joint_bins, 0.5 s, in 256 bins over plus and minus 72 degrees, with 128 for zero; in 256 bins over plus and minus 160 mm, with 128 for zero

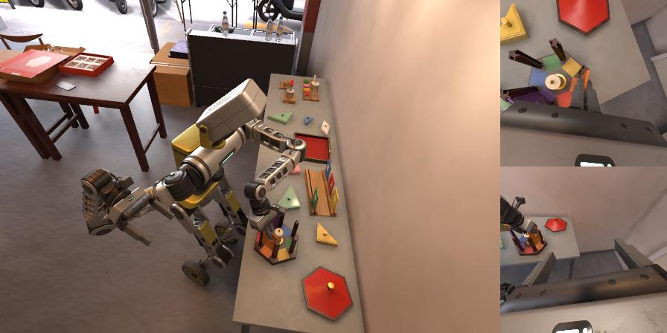R joints 117 129 -39 125 -56 91 -20, 178 -427 404, 90 8 -43, 26 -89 37, 110. L joints 97 -8 -86 91 -111 91 86, 410 -145 158, 45 -9 -89, -20 -98 0, 3. Torso joints 358. Base. Camera 575 -647 1071, -33 61 -72, 85 52 4

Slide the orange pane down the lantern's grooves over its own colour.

128 128 128 128 128 128 128 255 122 128 121 129 122 124 131 42 128 128 128 128
